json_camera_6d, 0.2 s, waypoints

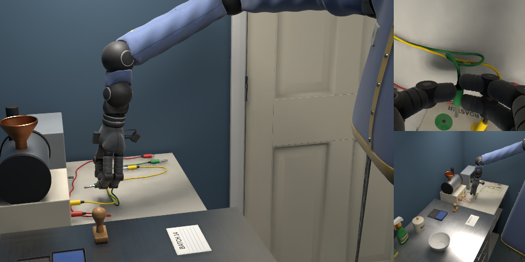R -260 149 1649, -19 94 27, 45 33 -83, 4, tips 0 -15 159, 15 9 160, -15 13 162. Base. Camera 710, -1 -95 -31
{"arm": {"position": [-0.260, 0.149, 1.649], "rotation": [0.875, 0.035, 0.484, 0.446, 0.332, -0.831], "gripper": 0.004, "thumb": [0.000, -0.015, 0.159], "index": [0.015, 0.009, 0.160], "middle": [-0.015, 0.013, 0.162]}, "base": [0.000, 0.000, 0.000]}

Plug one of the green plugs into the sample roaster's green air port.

{"arm": {"position": [-0.279, 0.163, 1.651], "rotation": [0.946, 0.086, 0.314, 0.276, 0.298, -0.914], "gripper": 0.000, "thumb": [0.000, 0.007, 0.144], "index": [0.015, -0.007, 0.150], "middle": [-0.015, -0.007, 0.150]}, "base": [0.000, 0.000, 0.001]}
